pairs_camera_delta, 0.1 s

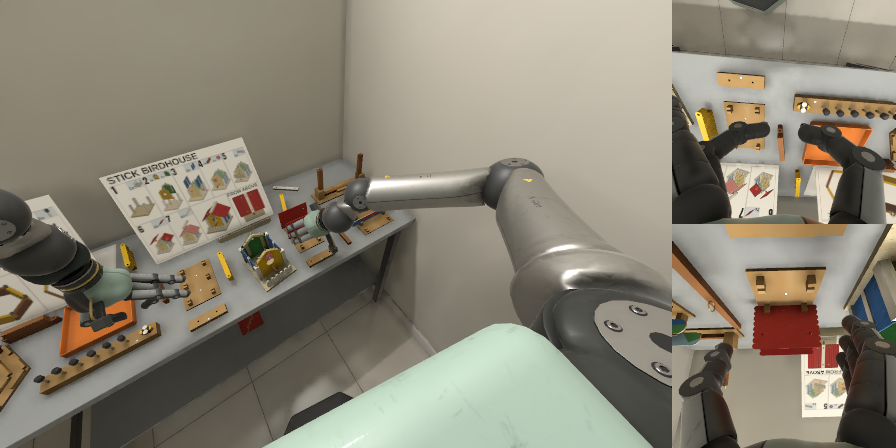R -85 4 779, -39 9 92, -80 45 -38, 120, tips 0 -69 146, 23 69 147, 0 69 147, -23 69 147. L -440 194 524, 0 67 74, -83 41 -37, 28, tips 0 24 129, 23 -103 129, 0 -22 130, -23 -101 131. Base. Camera 682, 0 -67 -74

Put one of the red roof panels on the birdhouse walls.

R: position x=-15 y=-3 z=+16 rotation rx=-0.4 ry=+0.6 rz=+2.4 grip=+6 thumb thumb_x=+0 thumb_y=-6 thumb_z=+0 index index_x=+0 index_y=+4 index_z=+0 middle middle_x=+0 middle_y=+4 middle_z=+0 ring ring_x=+0 ring_y=+4 ring_z=+0 | L: position x=+0 y=+0 z=+0 grip=+1 thumb thumb_x=+0 thumb_y=+1 thumb_z=+0 index index_x=+0 index_y=+1 index_z=+1 middle middle_x=+0 middle_y=+0 middle_z=+0 ring ring_x=+0 ring_y=-2 ring_z=-2 | base forward=+0 left=+0 turn_left=+0.0
